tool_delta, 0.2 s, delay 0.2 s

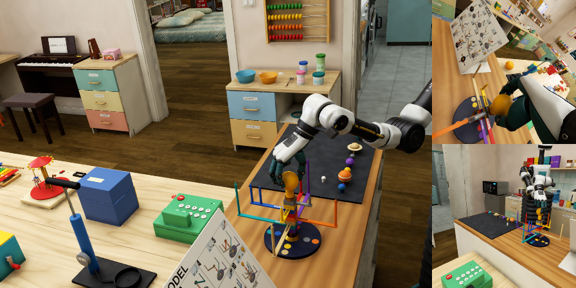R 130 663 986, -1 100 -2, -96 -1 -28, 44, tips 12 16 124, 25 73 125, 6 77 126, -10 43 56, -22 42 51. Base. Camera 894, -6 46 88, 99 13 0

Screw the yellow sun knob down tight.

R502500500501500511484t512528493i497485497m499481494r500500500l501499500 B500500500
